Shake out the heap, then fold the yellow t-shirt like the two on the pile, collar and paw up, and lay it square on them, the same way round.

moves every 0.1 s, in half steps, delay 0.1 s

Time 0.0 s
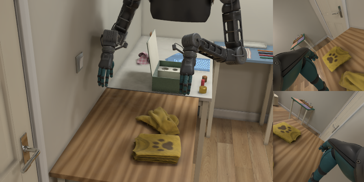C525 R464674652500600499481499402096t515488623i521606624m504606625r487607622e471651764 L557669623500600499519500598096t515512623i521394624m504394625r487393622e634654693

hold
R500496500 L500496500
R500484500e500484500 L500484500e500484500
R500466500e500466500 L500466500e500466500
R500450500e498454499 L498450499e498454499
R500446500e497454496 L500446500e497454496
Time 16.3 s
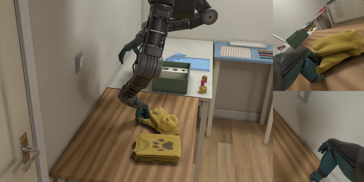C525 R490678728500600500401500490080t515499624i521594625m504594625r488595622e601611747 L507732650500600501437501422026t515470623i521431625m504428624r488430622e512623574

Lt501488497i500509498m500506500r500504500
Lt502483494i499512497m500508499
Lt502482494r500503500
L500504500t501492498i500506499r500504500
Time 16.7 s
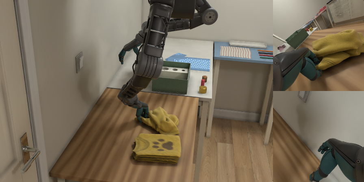C525 R490678728500600500401500490080t515499624i521594625m504594625r488595622e601611747 L507733650500600500437500423003t516456619i520440623m504436623r488434622e512623574

Lt500501501i500503500m500501500r500504500
Lt500505502i500501500m500500501r500504500
Lt499506503i500500501
Lt499506502i500498501r500502500
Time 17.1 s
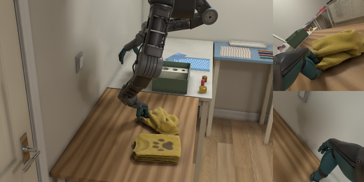C525 R490678728500600500401500490080t515499624i521594625m504594625r488595622e601611747 L507733650500600500437500423007t516460621i520440624m504437623r488438622e512623574

Lt499505502m500499501
Lt499507502i500497502m500498502r500498500
Lt500503501i500497501r500501500
Lt500496499i501500500m500499501
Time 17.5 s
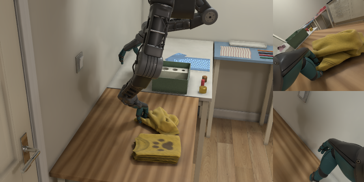C525 R490678728500600500401500490080t515499624i521594625m504594625r488595622e601611747 L507733650500600500437500423014t515467624i520439625m504436624r488438622e512623574

Lt501490498i500503499m500501500r500503500
Lt501493498i500502499
Lt501488496i500506498m500502499
Lt502481491i500512496m500505498
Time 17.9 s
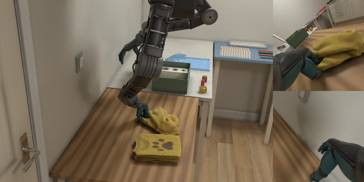C525 R490678728500600500401500490080t515499624i521594625m504594625r488595622e601611747 L507733650500600501437501423005t516459622i521441624m504438624r488441622e512623574

L498502499t503473486i499516493m500508497
Lt504474486i499517493
Lm500507498r500501500
Lt505474486i499519493
L500504500t504474485i498519492m501508497r500502500
Li498520492
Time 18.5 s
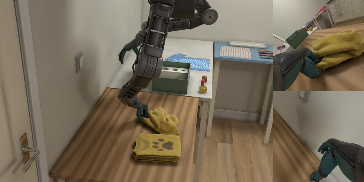C525 R490678728500600500401500490080t515499624i521594625m504594625r488595622e601611747 L507733650500600500437500423000t515455621i521441624m504440623r488442622e512623574

L500502500t505473484m501508497r500502500
Lt506473485
Lt506473485i501521491
Lm500509497r500501500
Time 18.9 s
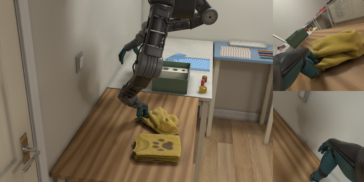C525 R490678728500600500401500490080t515499624i521594625m504594625r488595622e601611747 L507733650500600500437500423000t513455621i517441624m504440623r488443622e512623574

hold
hold
hold
L497482501500498500500t507472484r500501500
L498460503500494500500
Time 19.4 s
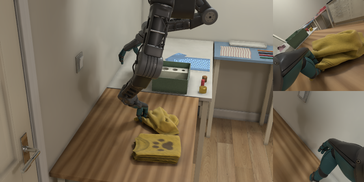C525 R490678728500600500401500490080t515499624i521594625m504594625r488595622e601611747 L507733650500600500437500423000t512455621i516441624m503440624r488444622e512622573

L496432507498488499500
L497414510498484499500
L494406510502480501500
L495408509505480498500
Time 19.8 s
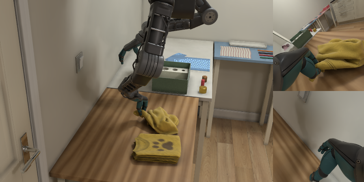C525 R490678728500600500401500490080t515499624i521594625m504594625r488595622e601611747 L507721651500600500442500418000t512455621i516441624m503440624r488445622e513618567

L495412509513476498500
L491416511518472496500
L492420510522470494500
L490422510523470495500
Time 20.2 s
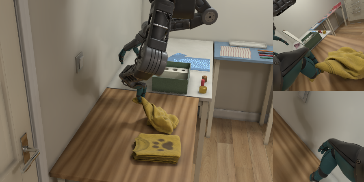C525 R490678728500600500401500490080t515499624i521594625m504594625r488595622e601611747 L505700654501600509459509409000t512455621i516441624m503440624r488445622e516609554

L487424511523470495500
L489426512523470495500
L489428512523470495500
L489428512523470496500
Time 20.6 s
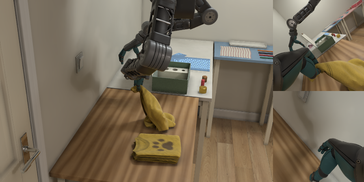C525 R490678728500600500401500490080t515499624i521594625m504594625r488595622e601611747 L503685657501597526479525405000t512455621i516441624m503440624r488445622e518600547

L490430510523470496500
L487430511523470495500
L488430509523470495500
L487430511524470497500
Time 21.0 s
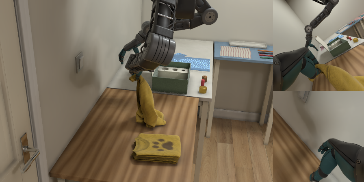C525 R490678728500600500401500490080t515499624i521594625m504594625r488595622e601611747 L501672659498592539497539408000t511455621i517441624m503440625r488445622e520594543

L491436511522474501500
L494442510522478505500e598502501
L492442510523480508500i503521491e620506514
L492438507525478512500e641508530
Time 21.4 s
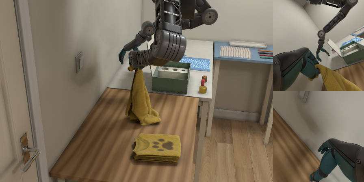C525 R490678728500600500401500490080t515499624i521594625m504594625r488595622e601611747 L498657662488584553514555417000t511455621i517441624m503440625r488444622e537591541

L490436506526478515500e650506547
L490436506525476516500e647504561
L489434508525476516500e636502573
L491436509526478515500
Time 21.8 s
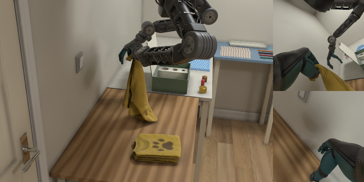C525 R490678728500600500401500490080t515499624i521594625m504594625r488595622e601611747 L496644664471571564520570431000t511455621i516441625m503439625r488444622e566592552

L491434509526478515500
L489436508526478515500
L489436508528476516500
L489436508528476516500e569490586
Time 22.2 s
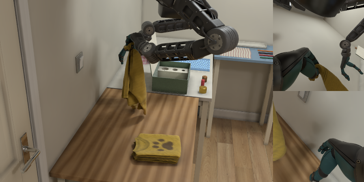C525 R490678728500600500401500490080t515499624i521594625m504594625r488595622e601611747 L494630665455555570522583448000t510454621i517441625m503439625r488444622e585591569

L489436508528476516500e547490567
L488438509526478515500t509473485e524496539
L488438509526478515500e511502529
L488438509526478515500r500501500e514504533
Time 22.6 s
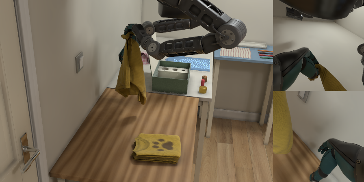C525 R490678728500600500401500490080t515499624i521594625m504594625r488595622e601611747 L491618667440538570520592466000t510454620i517441625m503439625r488444622e592589578

L489444508524480514500m501511495e516504541
L492456507521484512500e517504539
L495472504514490508500e510504528
L497486501e504502514
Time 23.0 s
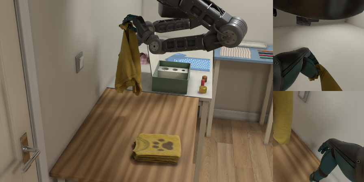C525 R490678728500600500401500490080t515499624i521594625m504594625r488595622e601611747 L488605668427519566514598486000t510454620i517441625m503439625r488445622e595590586

L498496499502498501500e501500503
L500500500
hold
hold
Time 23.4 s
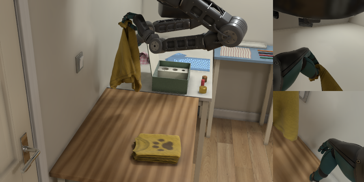C525 R490678728500600500401500490080t515499624i521594625m504594625r488595622e601611747 L488604668426518565513598488000t510454620i517441625m503439625r488445622e595590587

hold
hold
hold
hold
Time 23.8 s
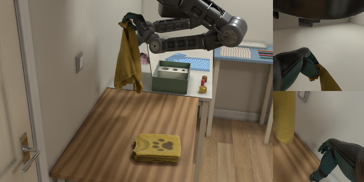C525 R490678728500600500401500490080t515499624i521594625m504594625r488595622e601611747 L488604668426518565513598488000t510454620i517441625m503439625r488445622e595590587

hold
hold
hold
hold
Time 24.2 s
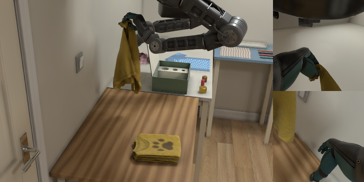C525 R490678728500600500401500490080t515499624i521594625m504594625r488595622e601611747 L488604668426518565513598488000t510454620i517441625m503439625r488445622e595590587

hold
hold
hold
hold
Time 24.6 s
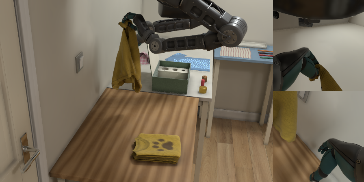C525 R490678728500600500401500490080t515499624i521594625m504594625r488595622e601611747 L488604668426518565513598488000t510454620i517441625m503439625r488445622e595590587

hold
hold
hold
hold
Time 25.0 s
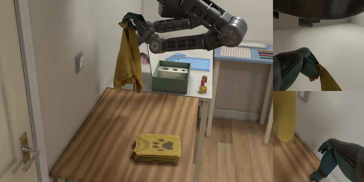C525 R490678728500600500401500490080t515499624i521594625m504594625r488595622e601611747 L488604668426518565513598488000t510454620i517441625m503439625r488445622e595590587

hold
hold
hold
hold
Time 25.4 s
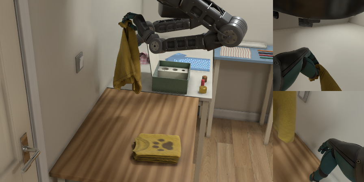C525 R490678728500600500401500490080t515499624i521594625m504594625r488595622e601611747 L488604668426518565513598488000t510454620i517441625m503439625r488445622e595590587

hold
hold
hold
hold
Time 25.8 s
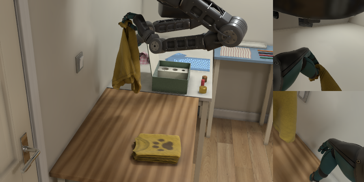C525 R490678728500600500401500490080t515499624i521594625m504594625r488595622e601611747 L488604668426518565513598488000t510454620i517441625m503439625r488445622e595590587

hold
hold
hold
hold
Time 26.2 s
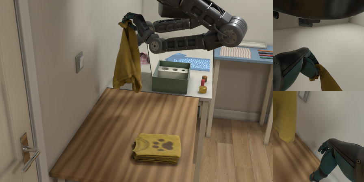C525 R490678728500600500401500490080t515499624i521594625m504594625r488595622e601611747 L488604668426518565513598488000t510454620i517441625m503439625r488445622e595590587

hold
hold
hold
hold
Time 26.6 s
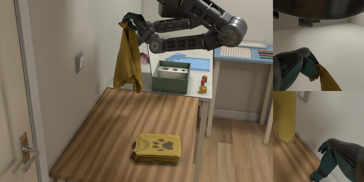C525 R490678728500600500401500490080t515499624i521594625m504594625r488595622e601611747 L488604668426518565513598488000t510454620i517441625m503439625r488445622e595590587

hold
hold
hold
hold
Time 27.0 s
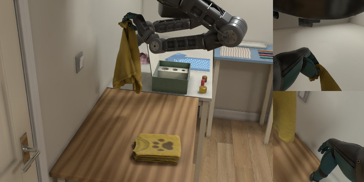C525 R490678728500600500401500490080t515499624i521594625m504594625r488595622e601611747 L488604668426518565513598488000t510454620i517441625m503439625r488445622e595590587

hold
hold
hold
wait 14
R505500491495504502500
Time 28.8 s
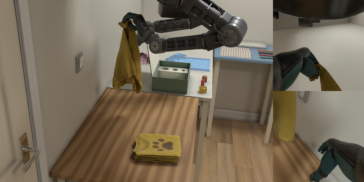C525 R490678728500600500401500490080t515499624i521594625m504594625r488595622e601611747 L488604668426518565513598488000t510454620i517441625m503439625r488445622e595590587

R511500481489510503500t500499500i500501500m500501500r500501500
R518498467481518505500
R522498457476522507500i500501500m500502500e531476465
R525498455473524508500t500499500e531470474
